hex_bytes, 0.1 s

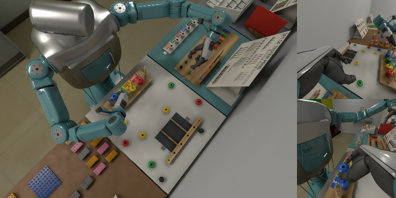R -165 884 293, -50 76 41, 64 0 77, 19, tips 15 24 124, 15 70 126, 6 45 63. L 222 810 462, -57 82 -7, -13 0 99, 28, tips 15 -17 124, 15 -77 125, 6 -44 74. Base. Camera 1882, 1 95 31, 100 -1 0

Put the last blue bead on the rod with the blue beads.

7B880384D800800800F73800800800800800800800800800800800800800800800B52800800800800800800800800800800800800
